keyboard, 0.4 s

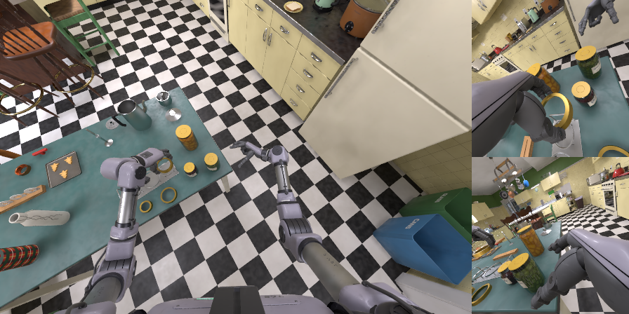R 2 756 305, -83 49 -27, -34 -6 94, 95, tips 15 -9 124, 25 98 127, 5 103 125, -11 40 66, -27 37 60. L -342 708 240, -2 100 -2, -46 -3 -89, 66, tips 15 -6 124, 24 -88 125, 5 -87 125, -12 -43 56, -28 -40 50. Base. Camera 888, 0 93 37, 100 0 0

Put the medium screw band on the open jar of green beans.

R> a43 f21 w2 k5 e3 j7 L> d112 f5 w29 e15 l1 x15
